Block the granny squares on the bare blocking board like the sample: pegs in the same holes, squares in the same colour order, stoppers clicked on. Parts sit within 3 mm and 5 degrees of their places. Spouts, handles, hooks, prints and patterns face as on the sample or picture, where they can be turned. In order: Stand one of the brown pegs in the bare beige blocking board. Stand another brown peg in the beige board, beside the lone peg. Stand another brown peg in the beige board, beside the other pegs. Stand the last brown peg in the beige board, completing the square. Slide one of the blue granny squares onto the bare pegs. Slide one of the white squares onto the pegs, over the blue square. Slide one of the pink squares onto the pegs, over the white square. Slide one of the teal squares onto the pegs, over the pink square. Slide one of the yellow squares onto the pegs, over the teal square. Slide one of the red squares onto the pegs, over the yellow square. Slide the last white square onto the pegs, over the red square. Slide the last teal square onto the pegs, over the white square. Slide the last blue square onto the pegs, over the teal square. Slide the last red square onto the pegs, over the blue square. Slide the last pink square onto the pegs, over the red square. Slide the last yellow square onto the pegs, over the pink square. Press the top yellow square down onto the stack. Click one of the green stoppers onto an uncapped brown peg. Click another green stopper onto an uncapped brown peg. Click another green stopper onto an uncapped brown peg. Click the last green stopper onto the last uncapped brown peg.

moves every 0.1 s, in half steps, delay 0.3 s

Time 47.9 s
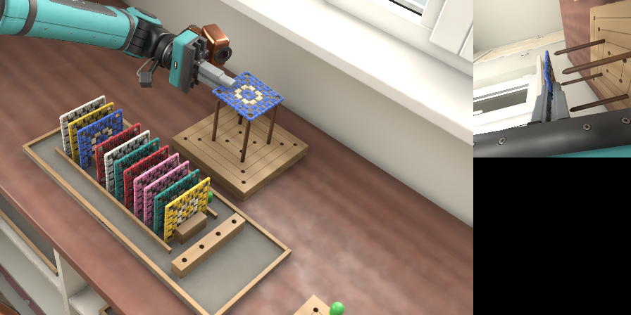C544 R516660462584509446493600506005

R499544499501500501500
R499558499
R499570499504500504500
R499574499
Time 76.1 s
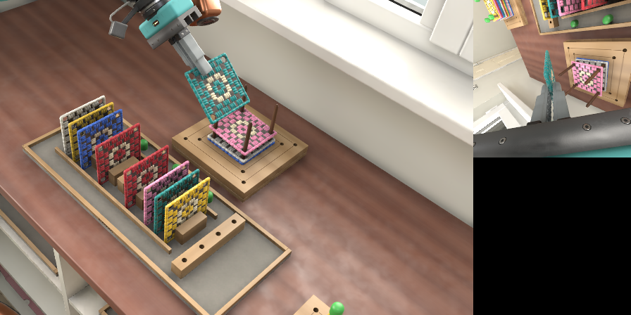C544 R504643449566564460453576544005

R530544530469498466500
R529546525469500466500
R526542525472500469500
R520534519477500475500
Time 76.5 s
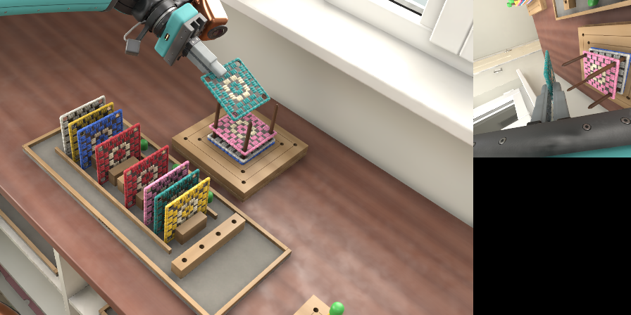C544 R511650455577540450470592527005

R513522515483500481500
R507512507
hold
hold
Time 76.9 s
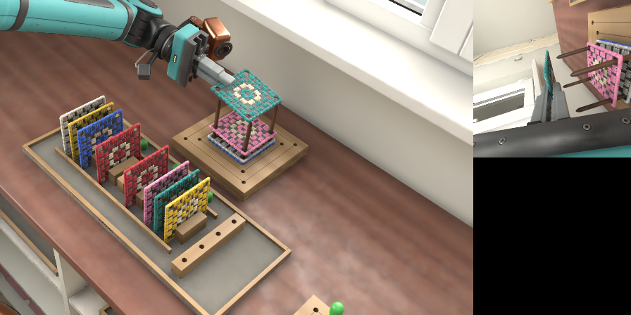C544 R516658460583515446489599510005

hold
R499510499
R499522499
R499532499
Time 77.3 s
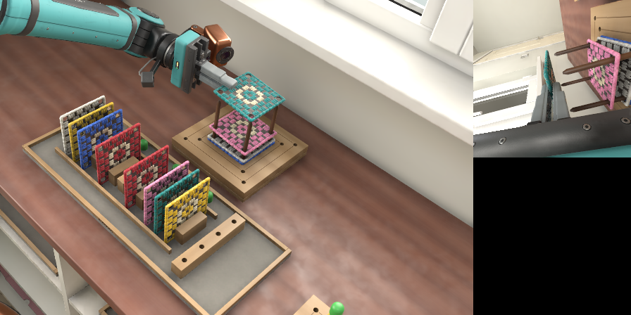C544 R517659461583509445493600506005

R499536499
R497546500
R497560500503500503500
R497570500
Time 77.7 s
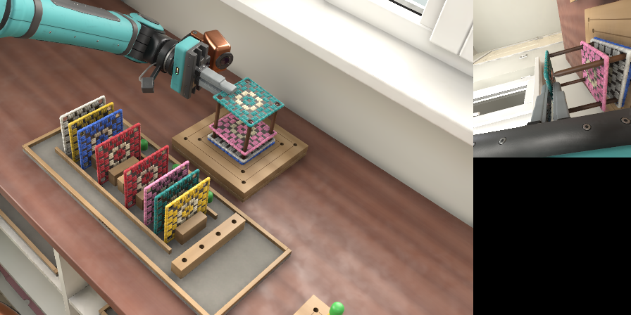C544 R517664461583508445494600506005

R496574501505500503500
R496564501
R497548500504500502516
hold
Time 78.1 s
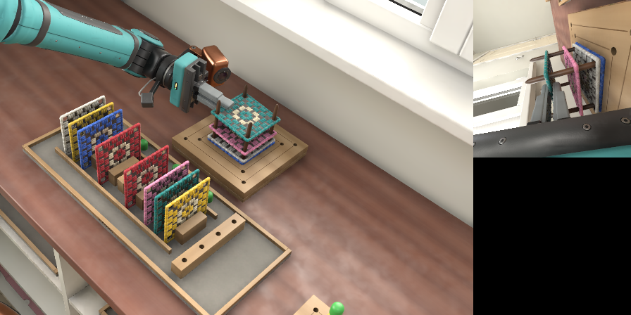C544 R517674461583509445493600506005

R499516499
hold
hold
hold
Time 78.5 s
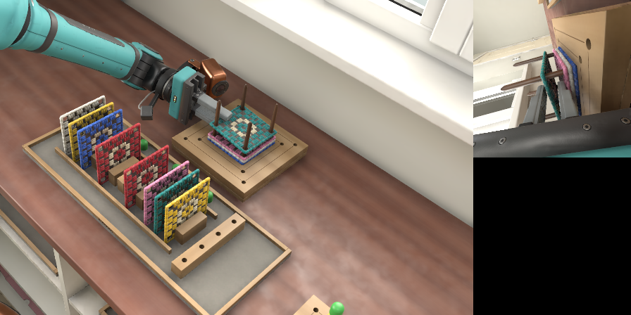C544 R516681461583510445493599507019

R497500500
R496492501
R487488510
R475484520
R466476528
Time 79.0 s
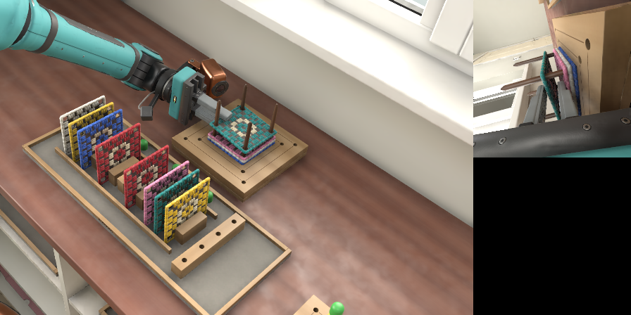C544 R516681461583509445493600506020

R466468529501500501495
R474458522505500506500
R484450512511500512500
R490436504519500521500
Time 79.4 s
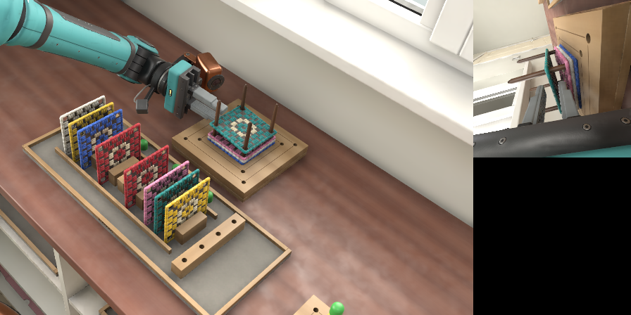C544 R513679465583511445492599508021

R490424501524500527500
R482422498528500531500
R471428494531500531500
R454440488532500533500
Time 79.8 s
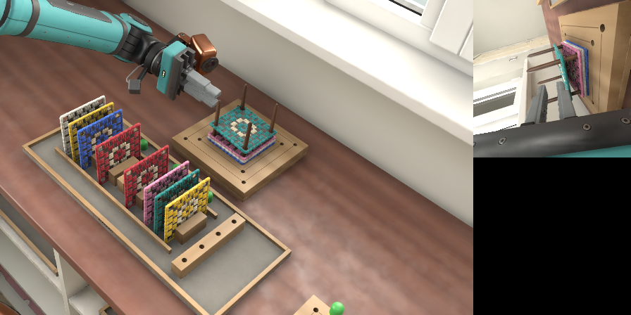C544 R510671468582519446485598513016

R439452483531500534500
R429462479531500534500
R423468478531500534500
R422476474531500534500
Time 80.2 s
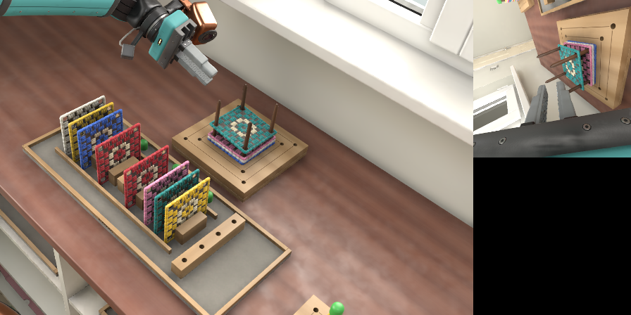C544 R505658467576544452467589530016

R422484471531500534500
R425498468531500534500
R428508468531500534500
R431518466531500534500
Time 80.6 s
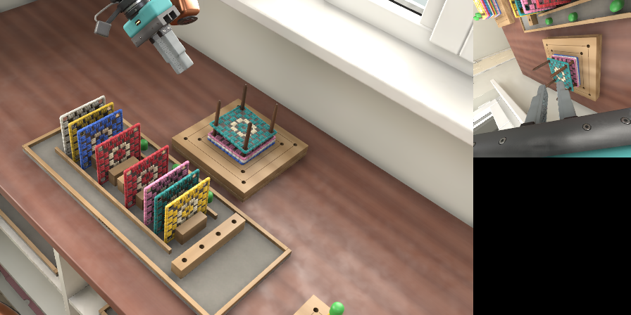C544 R492653463564567462450573546016

R431522463531500534500
R431524463531500534500
R430524461531500534500
R428524463531500534500
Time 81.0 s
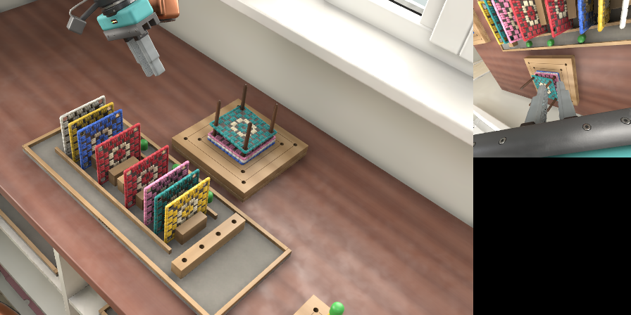C544 R479654458548585477437552558016

R427526464530500533500
R421532466527500530500
R417538468523500525500
R426538472517500519500
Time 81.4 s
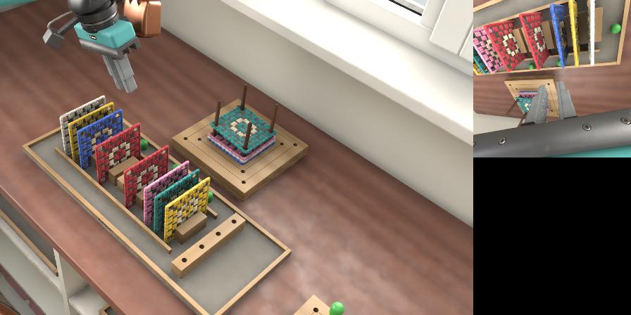C544 R466658451529595494428526565016

R444530480512500513500
R468516488
R485506495
hold
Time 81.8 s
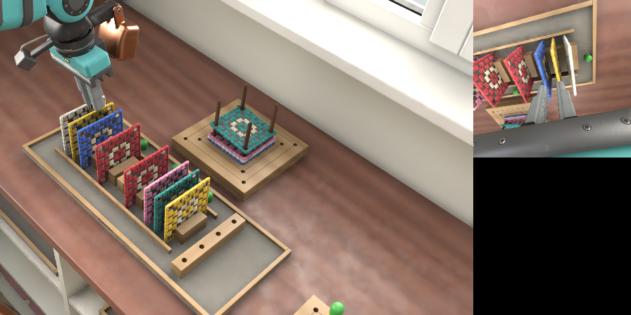C544 R452665446514599509426504567016

hold
hold
R503514500
R506530503
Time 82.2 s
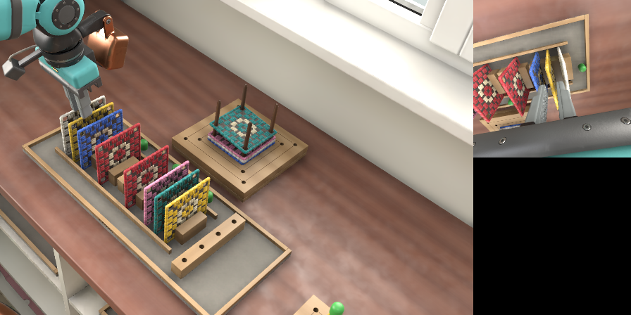C544 R448667444511599511426500567016

R507540505
R504536504
R503524503
hold
hold
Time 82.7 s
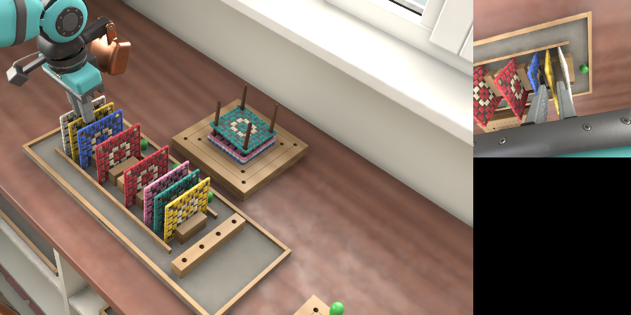C544 R449672445511599511426500567016

hold
R499498499501502501484
hold
hold
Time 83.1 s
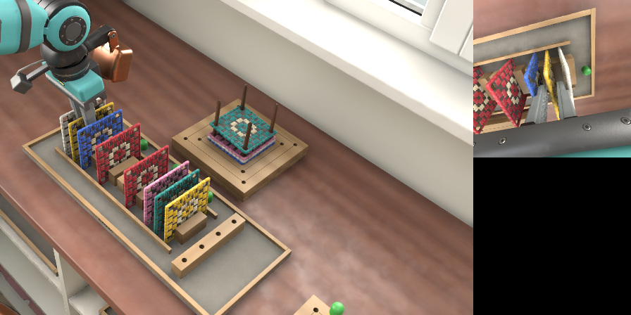C544 R450675446511599511426500567016

hold
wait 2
R499480499
R499460499
R499430499
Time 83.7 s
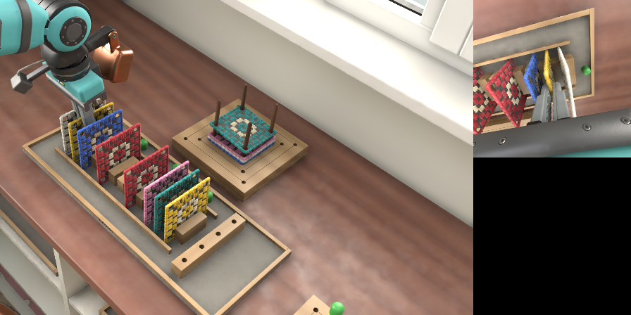C544 R450675446510599512426500568005

R499408499
R499390499
R500384497499500499500
R506398500496500496500
